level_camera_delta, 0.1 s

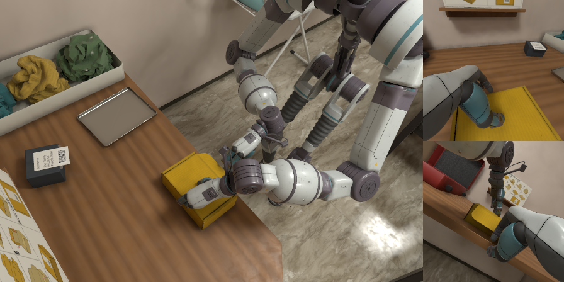R 172 1092 638, -45 81 -37, -61 -58 -53, 6, tips 22 37 153, 24 73 153, 9 54 93. L 31 1027 503, -24 86 46, 75 -13 65, 43, tips 25 -16 153, 22 -103 155, 9 -54 93. Base. Camera 1895, 8 82 57, 100 -10 0

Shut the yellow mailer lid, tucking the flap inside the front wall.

R489506492493500508501t500500500i499504501 L497502501513500485505t493505500i500500500m500501499 B500500500
